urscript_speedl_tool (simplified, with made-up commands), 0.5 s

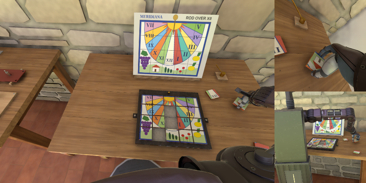R 534 557 309, 1 100 0, 74 -1 67, 52, tips 13 6 104, 20 71 105, 5 70 105, -8 34 51, -17 33 46. Base. Camera 1432, 0 83 56, 100 0 0

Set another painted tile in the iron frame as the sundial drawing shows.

speedl(in_tool([0.059, -0.060, -0.053, 0.01, 0.01, -0.53]), a=5)
rq_move(138)
set_thumb([-0.001, -0.003, 0.001])
set_index([0.000, 0.002, 0.000])
set_middle([0.000, 0.002, 0.001])
set_ring([0.000, 0.002, -0.004])
set_little([-0.001, 0.002, -0.002])
set_base([0.000, 0.000, 0.000])
